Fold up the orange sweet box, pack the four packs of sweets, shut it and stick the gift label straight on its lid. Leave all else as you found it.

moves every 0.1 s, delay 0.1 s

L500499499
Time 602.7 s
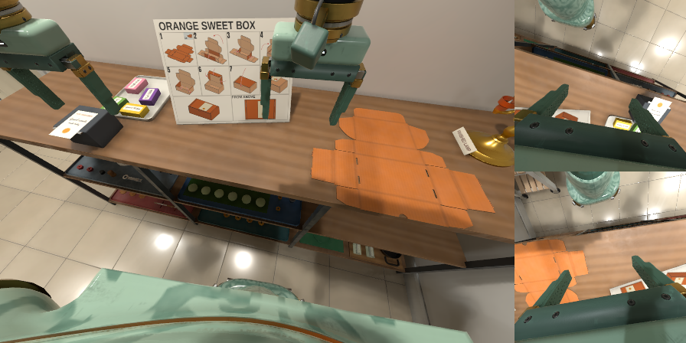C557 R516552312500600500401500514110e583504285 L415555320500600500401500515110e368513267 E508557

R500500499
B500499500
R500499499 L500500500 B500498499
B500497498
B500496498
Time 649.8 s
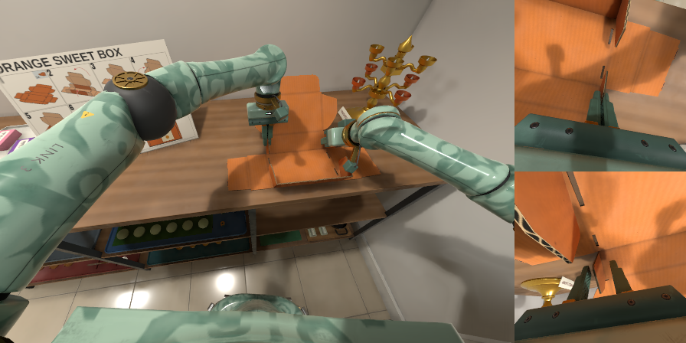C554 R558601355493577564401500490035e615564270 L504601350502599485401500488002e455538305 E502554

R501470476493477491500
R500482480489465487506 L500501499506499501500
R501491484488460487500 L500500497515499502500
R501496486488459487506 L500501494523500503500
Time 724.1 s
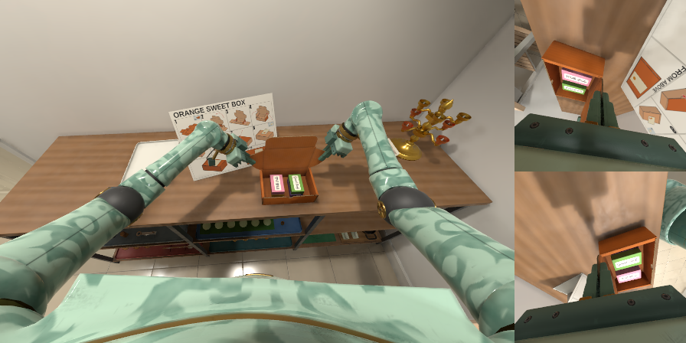C554 R561632361466594506488502401002e577588285 L493633356559579517475498597002e419591288 E502554

R492501486501548501500e491532464 L510503485500453500500e517530467
R490501486501551501500e484529465 L513504487501450499500e538532466
R488501487502551502500e477525469 L514504489502450498500
R487502489504549503500 L515505491504452498500
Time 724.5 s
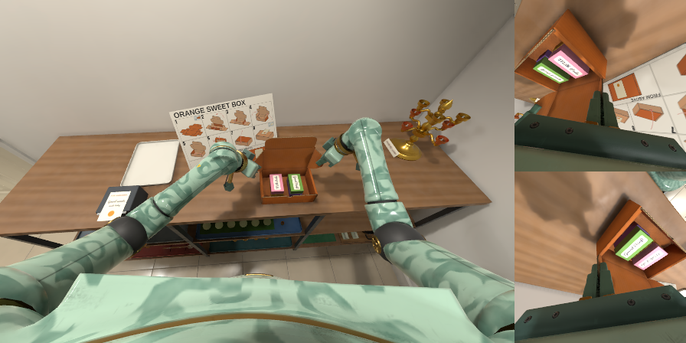C554 R558632356476593529428503431003e574602270 L497633351536577553420497559002e425603275 E502554

R487503491507542504500 L513507492507457497500
R489504491510534505500 L511508492510465497500
R493506490513522505500 L507509491514477498500
R496508490516512504500 L503511491517488500500e503504488
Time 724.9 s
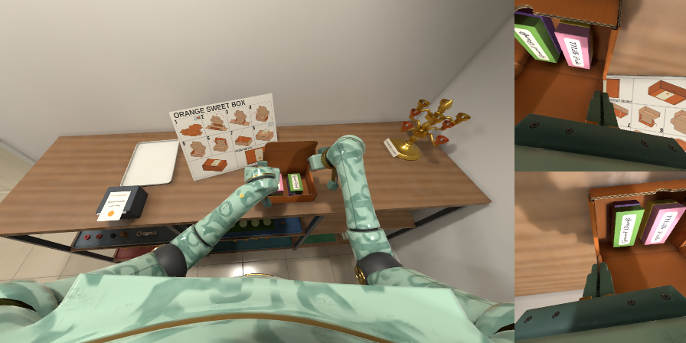C554 R553633352495587549401501488003e563610257 L502634348500568573400499500002e448609262 E502554

R499509490518504503500 L500512491518495501500
R500509491518501502500 L499512492518498501500
R500507493515500501500 L499510493515499502500
R500506494511500501500 L499508494512499502500
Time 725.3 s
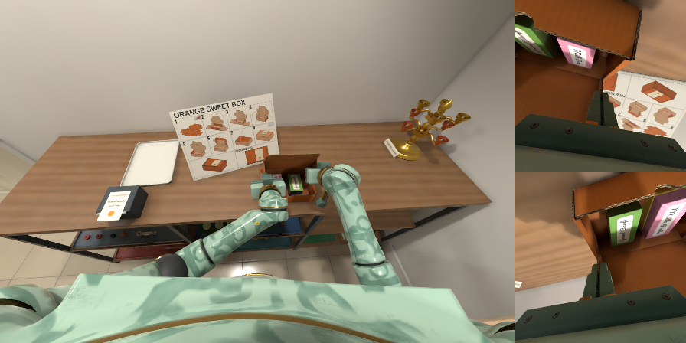C554 R552637348498571571400498498003e568614240 L504638344492546588400502490002e447611257 E502554

R500503496506499501500
L499503499
L499502500500499501500
hold
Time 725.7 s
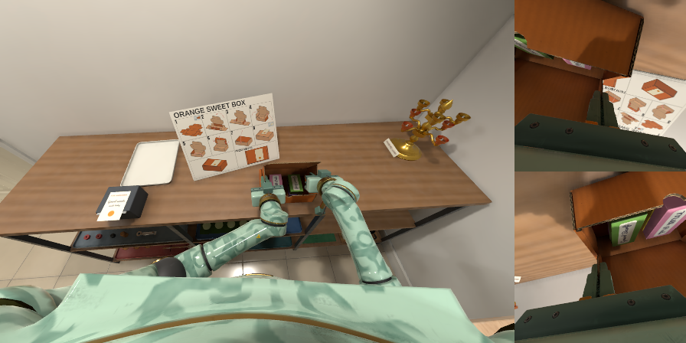C554 R552639347497563578400498497002e570614233 L504640343492536593400502491002e446612256 E502554

hold
R500499499499500500522
R500497496
R500488485
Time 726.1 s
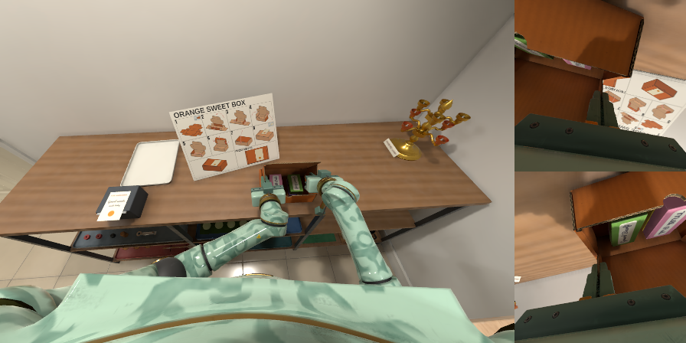C554 R552639347497562578400499497010e570614233 L504640343492536593400502491002e446612256 E502554

R502478475499499500504
R506473476495492497500
R510472484491482493507
R514473495487473489500
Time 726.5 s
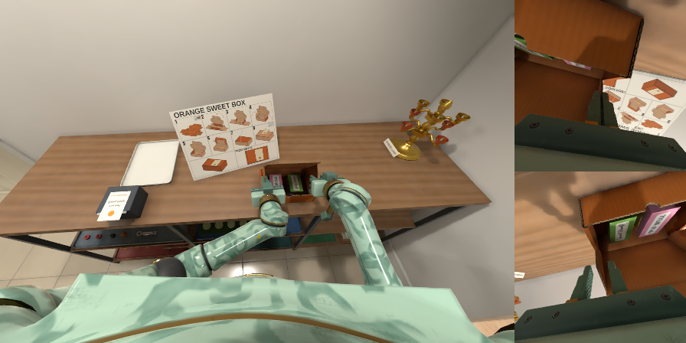C554 R553631338495565576400500493028e573614229 L504640343492535593400502491002e447612256 E502554

R517474502484467486506
R515474506482464485500
R511474508483464484505
R503474511484464483500
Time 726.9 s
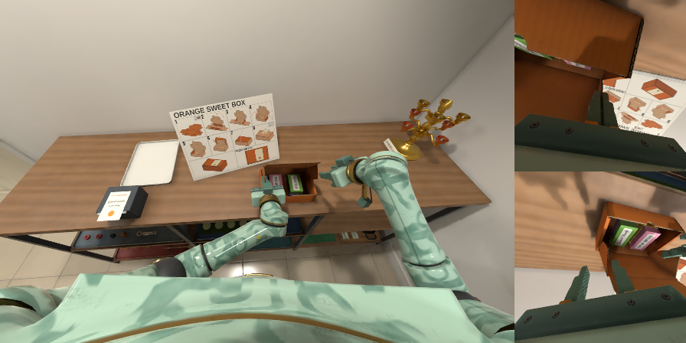C554 R559620338479581554414512450041e593605246 L504640343492535593400502490002e446612256 E502554

R495474514485464481505
R488475516486464481500
R482478517487465482500
R467486517489469485500e468469553
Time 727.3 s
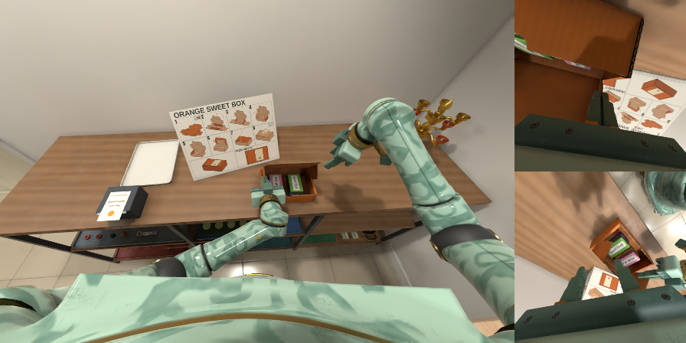C554 R557609343483596524456514411051e599588272 L504640343492535593400502490002e446612256 E502554

R452496517490475488500e457474546
R444504515491480490500e451477539
R447506513493483492500
R466504508496490496500
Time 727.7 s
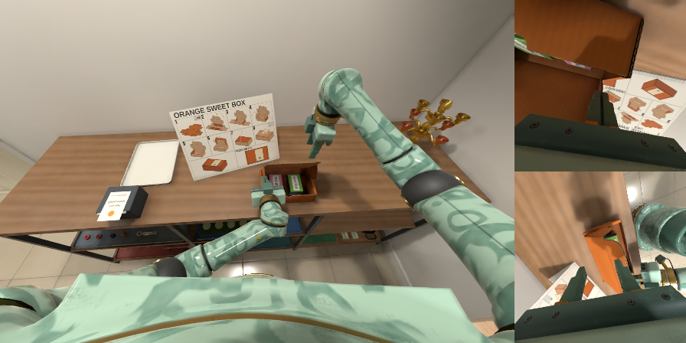C554 R539607350496600504496504400051e582575293 L504640343492535593400502490002e447612256 E502554

R488501502
hold
hold
hold
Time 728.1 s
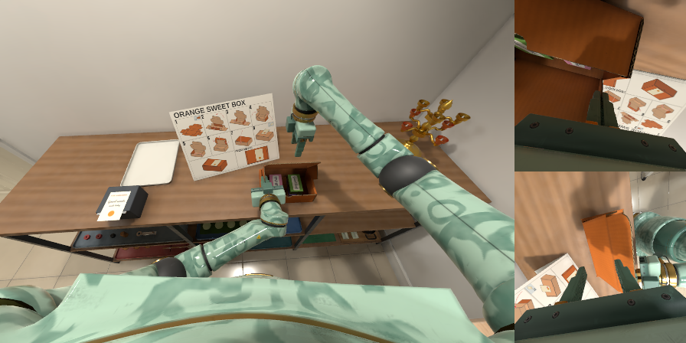C554 R531608352500600500505500400051e573573297 L504640343492535593400502490002e446612256 E502554

R499500501
R499503495
R498507486500501500500
R498510482500502500500
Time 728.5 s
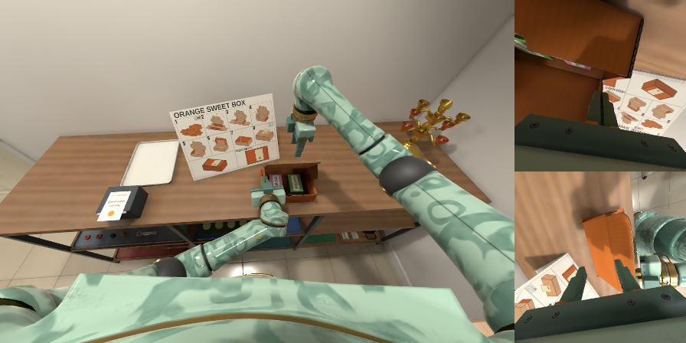C554 R530608351500600500505500400051e574574297 L504640343492535593400502491002e447612256 E502554

R499510485
R500510488
R500512489
R499515491
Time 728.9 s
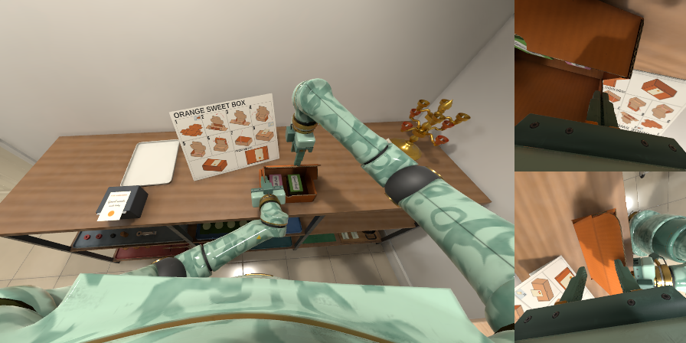C554 R530612345500600500503500400051e577577294 L504640343492535593400502491002e446612256 E502554

R499519493
R499520496e496516490
R499520499e494516491
R499518502
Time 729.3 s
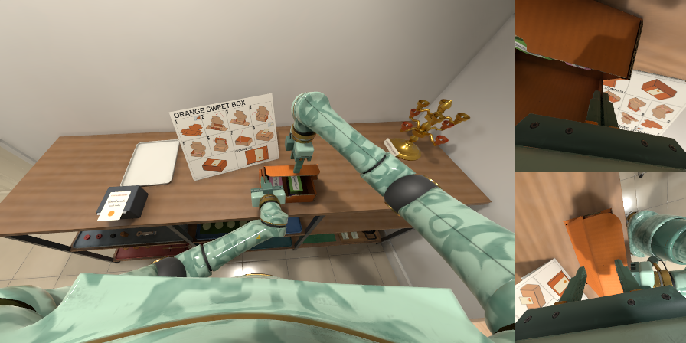C554 R530618342500600500503500400052e578582291 L504640343492535593400502491002e446612256 E502554

R500517505
R500516508
R500513509
R500509506501500500485
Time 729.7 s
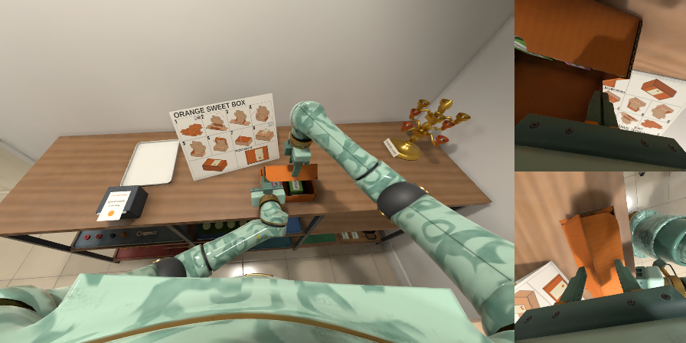C554 R530625344500600499503499400052e575585289 L504640343492535593400502490002e446612256 E502554

R500505500
R500502497
R500502497501500500500
hold
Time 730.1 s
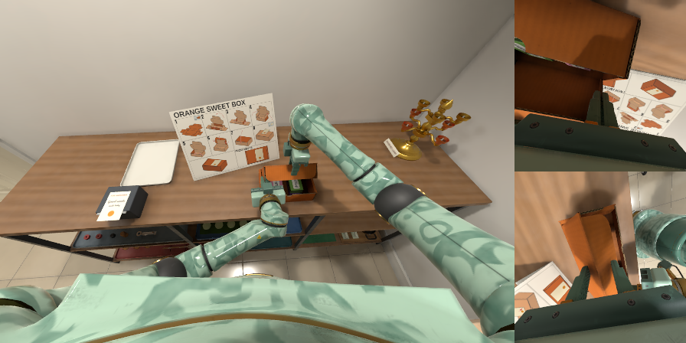C554 R530627345500600500503500400039e574586288 L504640343491535593401502490002e447612256 E502554

hold
hold
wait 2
L500499500499500500522
hold
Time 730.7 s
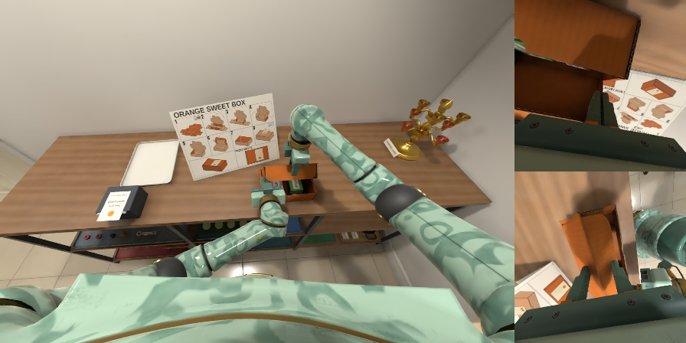C554 R530627344500600501504501400039e575586288 L504640343491535593401502490002e447612256 E502554

hold
hold
L500500492
L501498479
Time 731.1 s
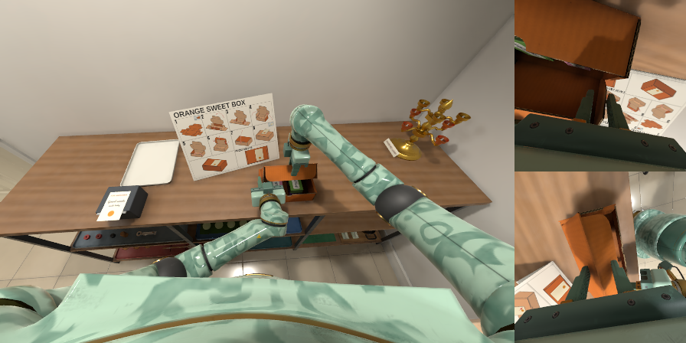C554 R530627344500600501504501400039e575586288 L503640343491536593401502490024e447612256 E502554

L494497474500502500500
L478495479500505500500e465505486
R500503497502500500500 L461493489500507500500e445501494
R500506494507500500500 L449490501501509500500e434495500
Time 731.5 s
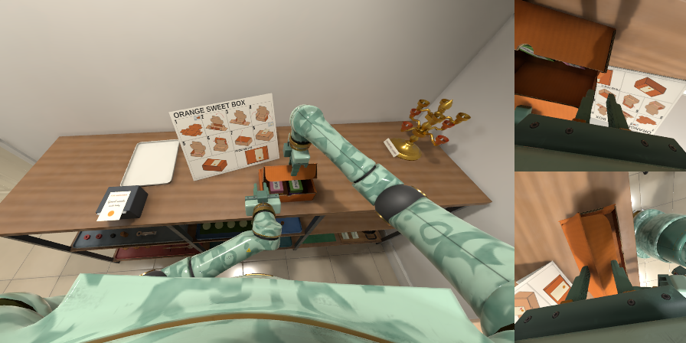C554 R530627344500600501504501400039e574586288 L498638333496536593400502495024e439614250 E502554

R500511491513501501500 L441489508501509502500e429487504
R500515488518501501500 L437489509502509506500e429480505
R500519487522500502500 L435490502503509511500e430473500
R500520487523500502500 L436494491505509516500e434468493
